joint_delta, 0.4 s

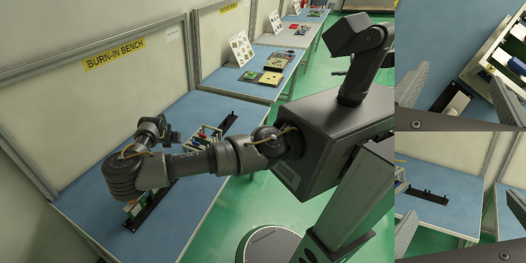R joints -16 65 61 120 -64 28 -124, 426 -455 409, 71 67 -21, 69 -59 42, 110. L joints 112 84 -118 121 -44 -8 -85, 499 433 194, 57 -28 -77, -46 -89 -2, 75. Torso joints 797. Base. Camera -250 579 842, 73 -28 -63, -40 -91 -6

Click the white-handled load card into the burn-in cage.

R500500500500500500500500 L502526516344447736223512 B500500500
